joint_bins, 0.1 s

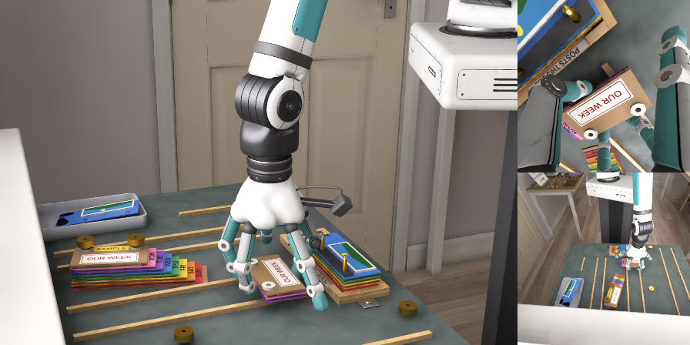R joints -43 46 111 0 23 21, 406 324 783, 0 0 -100, 93 37 -1, 59, tips 0 -38 147, 102 -33 139, 22 31 147, -21 30 147, -104 -33 137. Torso joints 711. Base. Camera 386 1228 1264, 4 -94 -34, -100 -4 0

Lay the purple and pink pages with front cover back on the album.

128 125 129 128 130 128 71 128 128 128 129 128 127 128 128 128 128 128 128 128 128 128 128 128 128 128
